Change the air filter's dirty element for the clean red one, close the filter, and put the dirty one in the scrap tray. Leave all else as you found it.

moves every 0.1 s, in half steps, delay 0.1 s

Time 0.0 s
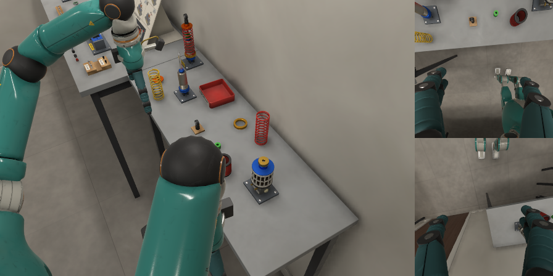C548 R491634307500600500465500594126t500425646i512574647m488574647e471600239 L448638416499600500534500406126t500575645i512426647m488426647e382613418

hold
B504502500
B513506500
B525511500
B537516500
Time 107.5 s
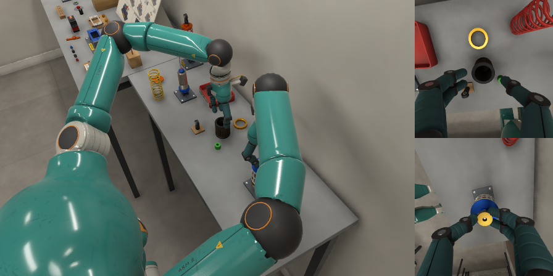C548 R524672382499600499595501532017t500482646i512516646m488517646e516617308 L499685437499600500530500405060t500539645i512462647m488462647e429624460

R500500500t500497499i500503499m500503499
R500498500t500494500i500506500m500506500
R500488500t500486500i500517500m500516500
R500474500500502500500t500483500i500519501m500517501 L500502500
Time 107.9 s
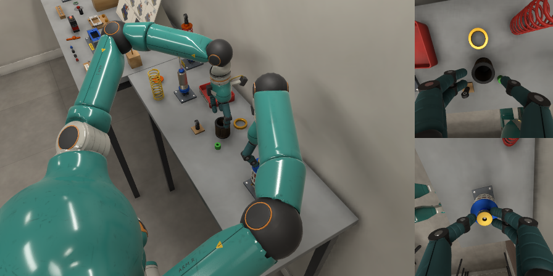C548 R524672382499600499595501532028t500476646i512521646m488523646e516617308 L499685437499600500530500405060t500539645i512462647m488462647e429624460

R499454496m500513500 L500508500
R496436487i500507500m500506500 L500514500
R494424467e487460471 L500520500
R491422451e488456454 L500524500
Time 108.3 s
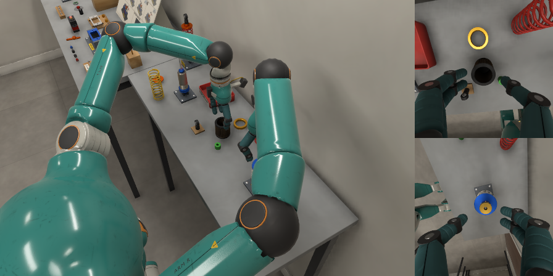C548 R524661380499600499595501531059t500461646i512538647m488537647e515614308 L499687437499600500530500405060t500539645i512462647m488462647e429624460

R489430447 L500526500
R492446456 L500526500
R494464470 L500522500
R497480481 L500516500
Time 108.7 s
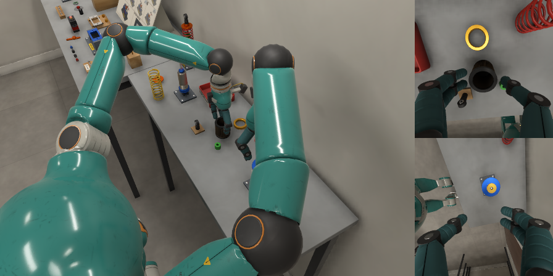C548 R522647370499600499595501531059t500461645i512538646m488538647e513606299 L499693437499600500530500405060t500539645i512462647m488462647e429626461

R498490491 L500510500
hold
hold
hold
hold
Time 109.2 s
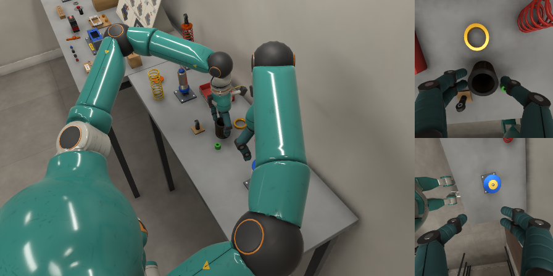C548 R522645368499600499595501531059t500461645i512538646m488538647e513605297 L499695437499600500530500405060t500539645i512462647m488462647e429627461

Lt500496500i500504500m500504500
Lt500495500i500505500m500505500
Lt500495500i500505500m500505500
Lt500495500i500505500m500505500
Lt500495500i500505500m500506500
Lt500495500i500506500m500506500
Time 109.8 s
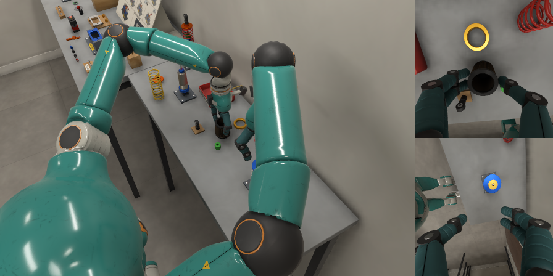C548 R522645368499600499595501531059t500461645i512538646m488538647e513605297 L499695437499600500530500405049t500533645i512468647m488467647e429626461

Lt500498500i500502500m500506500
Lt500497499i500502499m500502499
Lt500492498i500506498m500505498
Lt500487497i500510498m500509498
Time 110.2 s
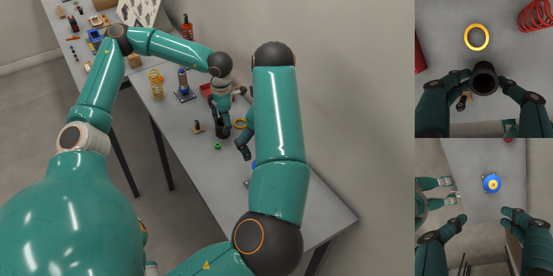C548 R522645368499600499595501531059t500461645i512538646m488538647e513605297 L499694437499600500530500405044t500531646i512470647m488471647e429626461

L500498500t500486497i500511498m500510498
L500486500m500510498
L500474503t500486496m500511497
L498468518500504500500
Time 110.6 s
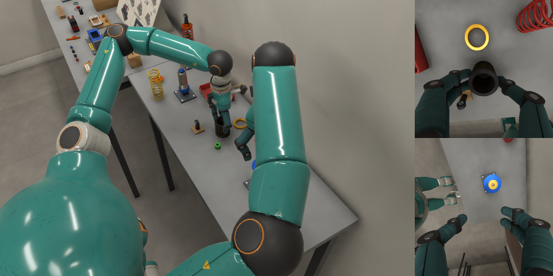C548 R522645368499600499595501531059t500461645i512538646m488538647e513605297 L499692437499600500530500405042t500530645i512471647m488472647e429626461

L496464537500512500500
L492466565500520500500
L488470590500528500500
L484478601501534501500e473504506
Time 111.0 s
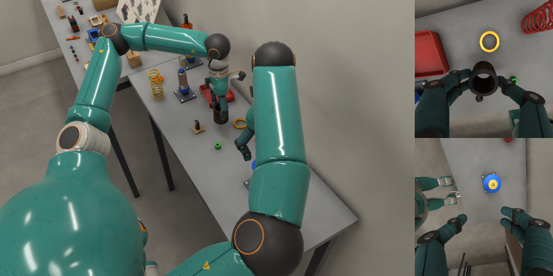C548 R522645368499600499595501531059t500461645i512538646m488538647e513605297 L498685448500600500519500402041t500530645i512471647m488472647e426626461

L486482606501536501500e481502503
L486484606500536500500
L484490604500534500500
L486498591501528501500
